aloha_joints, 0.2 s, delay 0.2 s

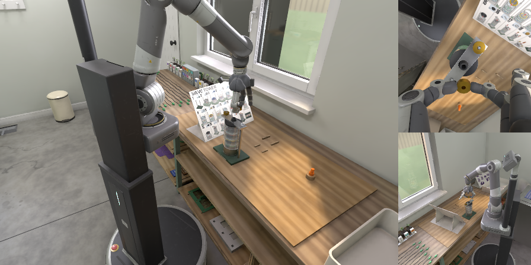R joints 68 7 38 124 -24 57 -54, 410 -233 278, 2 -6 -100, 97 25 0, 23, tips 0 -26 157, 30 108 170, 0 20 160, -30 94 176. Torso joints 804. Base. Camera -479 -742 780, 64 55 -53, 65 -76 0
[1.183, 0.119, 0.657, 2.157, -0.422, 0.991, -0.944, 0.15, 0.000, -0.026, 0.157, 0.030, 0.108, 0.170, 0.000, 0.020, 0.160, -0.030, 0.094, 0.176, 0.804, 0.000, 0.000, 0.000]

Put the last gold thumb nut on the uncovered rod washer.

[1.256, 0.166, 0.619, 2.198, -0.421, 0.878, -1.231, 0.05, 0.000, -0.021, 0.155, 0.030, 0.109, 0.170, 0.000, 0.012, 0.156, -0.030, 0.094, 0.176, 0.804, 0.000, 0.000, 0.000]
